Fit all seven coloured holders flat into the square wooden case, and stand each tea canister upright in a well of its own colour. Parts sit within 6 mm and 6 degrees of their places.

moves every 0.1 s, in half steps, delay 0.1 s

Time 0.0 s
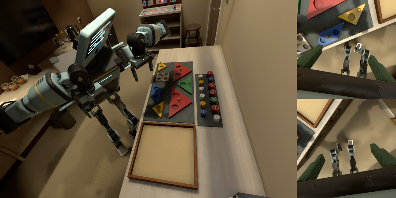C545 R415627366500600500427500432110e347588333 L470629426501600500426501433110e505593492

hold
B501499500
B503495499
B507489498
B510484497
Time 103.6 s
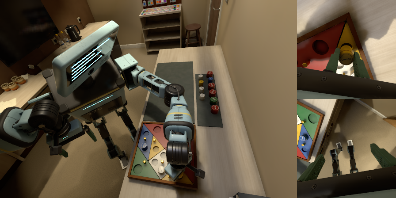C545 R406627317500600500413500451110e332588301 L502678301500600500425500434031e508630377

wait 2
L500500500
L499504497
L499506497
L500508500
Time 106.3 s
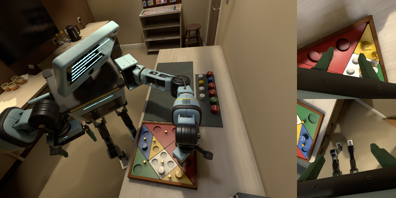C545 R406627317500600500413500451110e332588301 L513670315501600499425500434059e520628391

L563500584
L566500584
L566500584502498501500e527496585
L565500585e522492585
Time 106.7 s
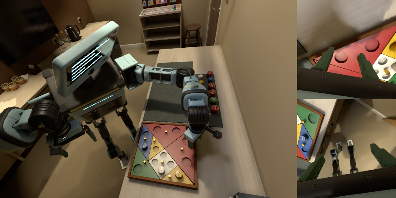C545 R406627317500600500413500451110e332588301 L527670334501600500425500434059e529630410

L565500585
L564500583500500500500
L564500583
L566500584
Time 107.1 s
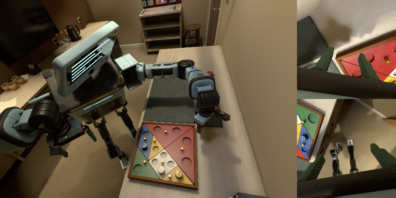C545 R406627317500600500413500451110e332588301 L542670353500600500425500433059e532629429

L564500583
L565502585
L565502585
L563504582
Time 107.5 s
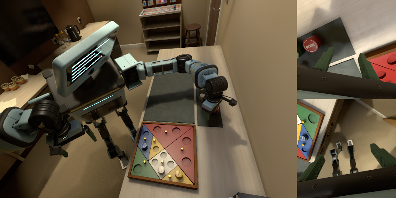C545 R406627317500600500413500451110e332588301 L556670372500600500425500433059e532629444

L555512571
L545520556
L530528537
L516532520
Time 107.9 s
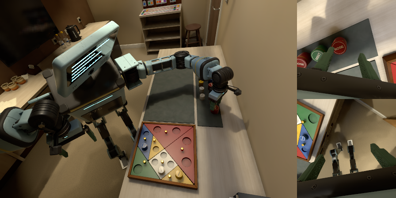C545 R406627317500600500413500451110e332588301 L568672388500600500425500433059e531629454

L507522508
L503508504
hold
L498500499500498500500
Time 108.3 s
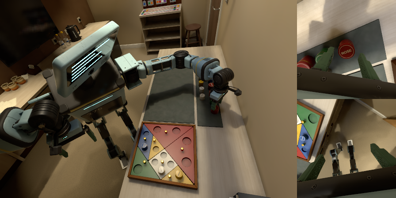C545 R406627317500600500413500451110e332588301 L570677390500600500425500434059e530629456

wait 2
L500500500
hold
L500506500
L502518501
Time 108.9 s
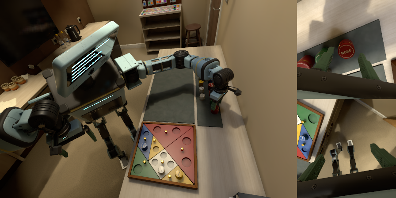C545 R406627317500600500413500451110e332588301 L570677390500600500426500433059e530629456

L502530501
L500536500e501496503
L501528498e499496502
L501516498
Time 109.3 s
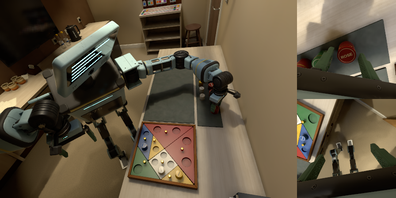C545 R406628317500600500413500451110e332589301 L570683390500600500426500433059e530629456

L500512500500500500475
L500506500
hold
hold
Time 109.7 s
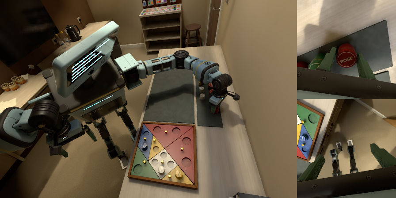C545 R406627317500600500413500451110e332589301 L570685390500600500426500433043e530630456

hold
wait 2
L500472500
L496442498
L484426482
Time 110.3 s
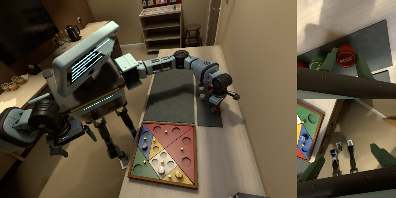C545 R406627317500600500413500451110e332589301 L570683390500600500426500433042e530629456

L471426461
L454446438
L442470423
L437488416500502500500
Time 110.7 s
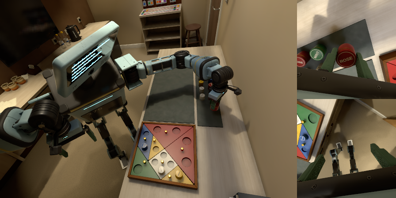C545 R406627317500600500413500451110e333588301 L564669382501600500426501433042e531627451

L435496415
L433500414
L433500414e500498429
L433500414e496496427
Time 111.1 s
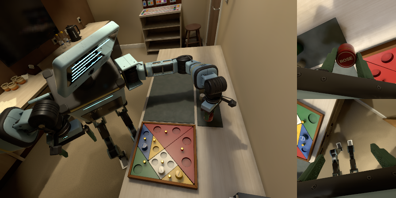C545 R406627317500600500413500451110e333589301 L550667364501600500425501433042e533628437

L433500414e493496421
L435500415
L437498416
L435500415
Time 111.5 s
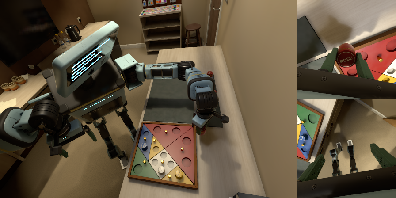C545 R406628317500600500413500451110e333589301 L535667345501600500426501433042e531628420

L433500414
L435502415500502500500
L439508419e462498423
L449524434e466502436
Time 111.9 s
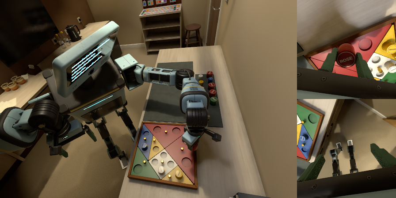C545 R406627317500600500413500451110e333588301 L521667326500600500425500434042e525628401

L466538454e476514464
L483546477e488522484
L497544494e498518499
L502528501
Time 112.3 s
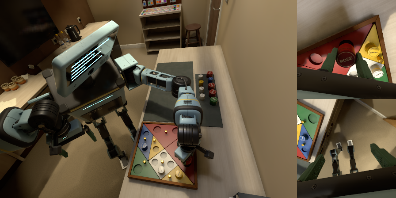C545 R406627317500600500413500451110e332588301 L513674315501600500425500434042e519630391

hold
hold
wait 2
L500502500
L500504500
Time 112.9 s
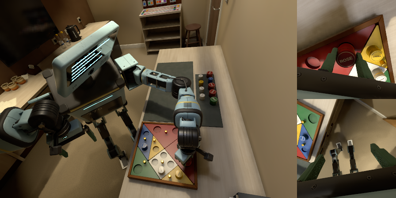C545 R406627317500600500413500451110e332588301 L513678315500600500425500434042e520632391

L500508500
L500510500
L500510500
L500510500
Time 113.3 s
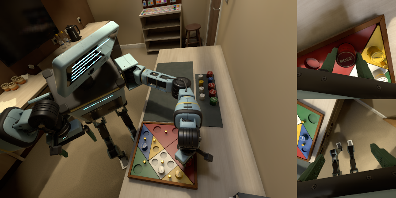C545 R406627317500600500413500451110e332588301 L513680315500600500425500434042e520633392

L500512500
L500512500
L500508500
L500504500
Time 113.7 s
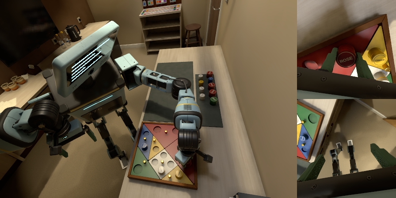C545 R406627317500600500413500451110e332588301 L513682315500600500425500434042e520634392

hold
hold
L500500500500500500511
L500498500
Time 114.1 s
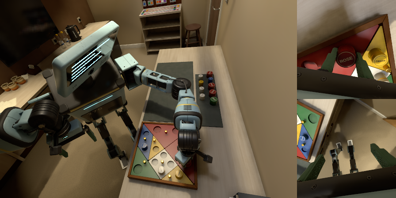C545 R406627317500600500413500451110e332588301 L513683315500600500425500434043e520634392

hold
hold
hold
L500472500
L502444505500500500493
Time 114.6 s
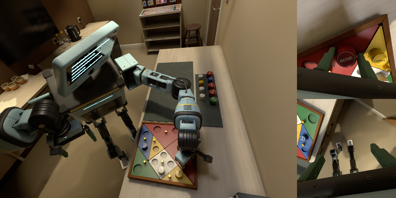C545 R406627317500600500413500451110e332588301 L513682315500600500425500434053e520634392

L512438532
L527452563
L539474583
L543492594e540496590
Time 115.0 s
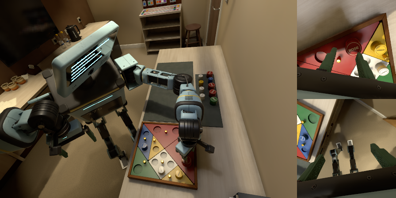C545 R406627317500600500413500451110e332588301 L516671322501600500425500434046e523630398

L542500598e535496599
L544500599
L544500599
L544502599
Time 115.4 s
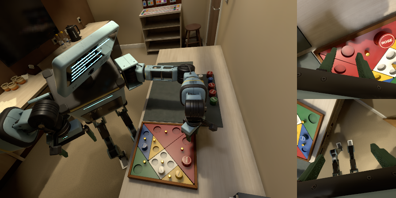C545 R406627317500600500413500451110e332588301 L525670343501600499425500434046e531629419

L542500598
L544500599502498501500
L544500599
L544502599
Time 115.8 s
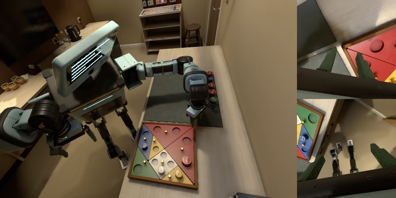C545 R406628317500600500413500451110e332588301 L535670365501600500425500433046e532629441

L544500599
L544500599500500500500
L544500599
L542502598
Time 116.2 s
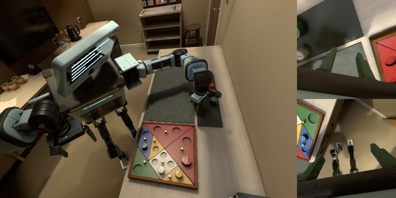C545 R406627317500600500413500451110e332588301 L544670387501600500425501433046e529627462

L543502596
L543504594
L538510582e471494553
L530520566e476502539
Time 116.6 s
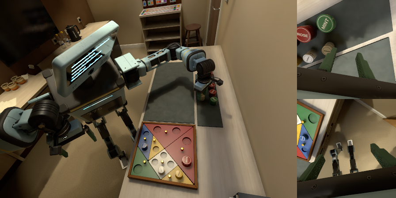C545 R406627317500600500413500451110e332588301 L554670408501600500425500433046e521624478

L520530543e484502525
L511534526500498500500e491498513
L503520511
L501506503
